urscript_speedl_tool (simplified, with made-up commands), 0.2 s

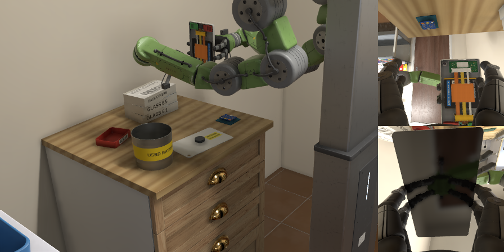R 25 474 1712, -73 2 -68, 68 -3 -73, 119, tips 18 -69 147, 18 66 147, -18 67 147, -18 -68 147. L -2 535 1606, 62 54 56, -66 -3 75, 126, tips 18 80 143, 18 -79 143, -18 -79 143, -18 80 144. Base. Camera 1628, -2 41 91, 100 6 0

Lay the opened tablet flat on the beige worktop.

right: speedl(in_tool([0.000, 0.003, -0.001, 0.00, 0.00, 0.00]), a=5)
right: rq_move(45)
right: set_thumb([0.000, 0.000, 0.000])
right: set_index([0.000, 0.000, 0.000])
right: set_middle([0.000, 0.000, 0.000])
right: set_ring([0.000, 0.000, 0.000])
left: speedl(in_tool([-0.161, 0.084, -0.026, -0.02, -0.69, -0.09]), a=5)
left: rq_move(0)
left: set_thumb([0.000, 0.000, 0.000])
left: set_index([0.000, 0.000, 0.000])
left: set_middle([0.000, 0.000, 0.000])
left: set_ring([0.000, 0.000, 0.000])
set_base([0.000, 0.000, 0.00])
